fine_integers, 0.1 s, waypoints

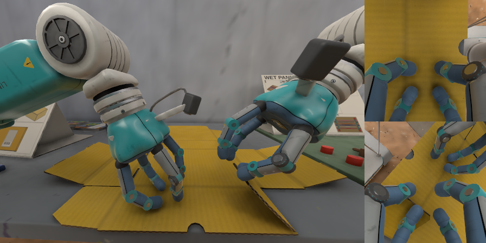R 331 -81 69, 1 65 -76, 100 -2 0, 32, tips 0 -23 123, 23 0 123, 0 22 123, -13 0 120. L 337 24 20, 1 -41 -91, -72 -64 28, 31, tips 0 23 123, 22 0 123, 0 -21 123, -21 0 122. Base. Head 0 12. Camera 170 0 162, 98 0 -21, 0 -100 0
33130,-8068,6912,-18301,-18031,-6716,3200,0,-2298,12325,2323,0,12346,0,2242,12297,-1278,0,11986,33696,2366,2035,25302,-10730,2397,3106,0,2312,12336,2214,0,12320,0,-2134,12263,-2119,0,12237,0,0,0,-11,2078

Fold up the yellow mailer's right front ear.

33184,-6083,3483,-18075,-17798,-6990,3201,0,-2379,12349,2318,0,12329,0,2231,12315,-2743,0,12431,33731,2217,752,25312,-10661,2266,5795,0,2333,12368,2244,0,12331,0,-4835,12764,-5022,0,12738,-29,0,0,34,2102
